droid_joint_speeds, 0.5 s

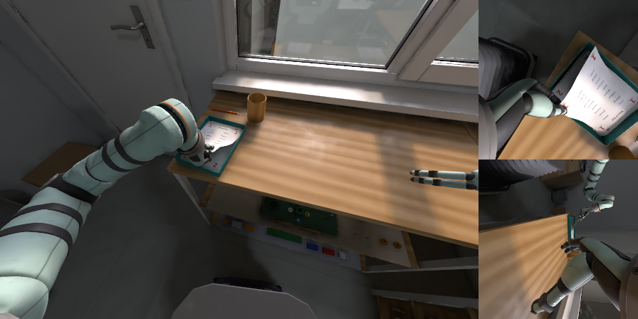R joints -8 78 38 112 140 -80 -70, 454 -413 127, 57 0 -82, -1 100 0, 81, tips 13 -19 99, 18 98 99, 3 98 100. L joints 64 48 -32 125 107 -133 -81, 532 135 93, 81 -28 -52, 49 -17 86, 0, tips 12 -38 105, 14 -47 105, 5 -37 57. Torso joints 120. Base. Head 6 36. Camera 234 8 451, 59 9 -80, 10 -99 -3

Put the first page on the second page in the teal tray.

[0.00, 0.00, 0.00, 0.00, 0.00, 0.00, 0.00, 0.00, 0.000, 0.000, 0.000, 0.000, 0.000, 0.000, 0.000, 0.000, 0.000, -0.18, -0.08, -0.02, 0.01, -0.23, 0.07, -0.10, 1.00, 0.000, 0.000, 0.000, 0.000, 0.000, 0.000, 0.000, 0.000, 0.000, 0.000, 0.000, 0.000, 0.000, 0.00, 0.00]
